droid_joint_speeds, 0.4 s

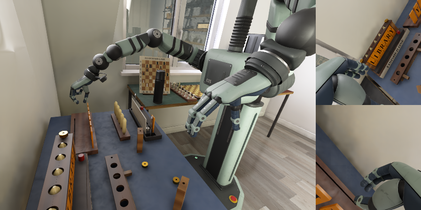R joints 113 11 28 56 26 -17 -26, 712 -201 144, 0 0 -100, 100 0 0, 17, tips 13 25 105, 19 54 105, 6 54 105, -9 34 55. L joints 159 0 -48 108 -51 -21 -23, 474 356 309, 1 0 -100, -97 26 -1, 81, tips 13 10 103, 18 -89 104, 3 -89 105, -11 -90 102. Torso joints 580. Base. Camera 699 544 463, -42 -81 -41, -90 42 10

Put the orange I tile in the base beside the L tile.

[0.00, 0.01, 0.00, 0.00, -0.01, 0.00, 0.00, 0.79, 0.000, 0.000, 0.000, 0.000, 0.000, 0.000, 0.000, 0.000, 0.000, 0.000, 0.000, 0.000, 0.00, -0.01, 0.00, 0.01, 0.00, 0.00, 0.00, 0.00, 0.000, 0.000, 0.000, 0.000, 0.000, 0.000, 0.000, 0.000, 0.000, 0.000, 0.000, 0.000, 0.000, -0.065, 0.091, 0.004]
